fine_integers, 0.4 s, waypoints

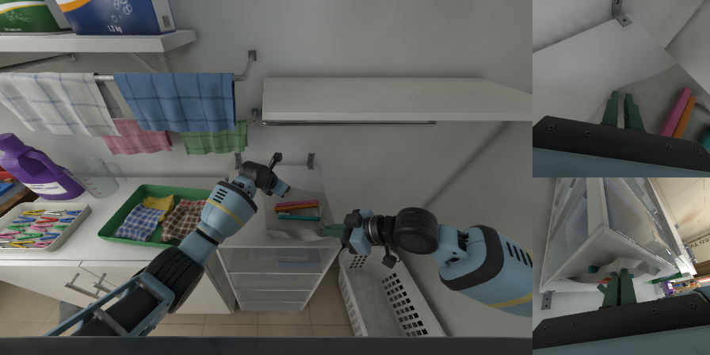R 429 -182 925, 40 59 -70, -83 56 -1, 3. L 631 -73 897, 44 -51 -74, -76 -65 0, 11. Base. Head 0 43. Camera 152 0 1397, 73 0 -68, 0 -100 0
42915,-18165,92542,-11266,21151,4627,254,63071,-7253,89671,24303,-11194,9479,1059,0,0,0,5,7489

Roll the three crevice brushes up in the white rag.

42884,-18542,92324,-12443,18700,5898,0,63126,-7199,89471,24250,-11391,9366,1094,-27,39,0,-15,7485
